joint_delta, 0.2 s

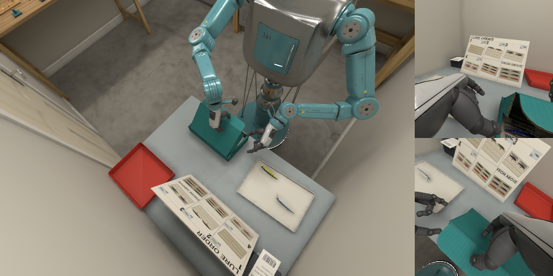R joints 72 6 -71 68 63 -83 58, 501 25 165, -48 17 -86, 88 8 -47, 31, tips 15 15 124, 15 78 125, 6 44 74. L joints 22 43 -51 116 -8 -56 123, 492 161 114, 46 -57 -68, -79 -61 -2, 47, tips 15 -4 124, 15 -89 126, 6 -44 74. Torso joints 406. Base. Camera 828 323 1005, -24 -34 -91, -66 74 -11

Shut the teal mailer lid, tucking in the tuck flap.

R494507498514493506506499t500500500i500500500m500500499 L667521415396737580262501t500500500i500500500m500500500 B500500500
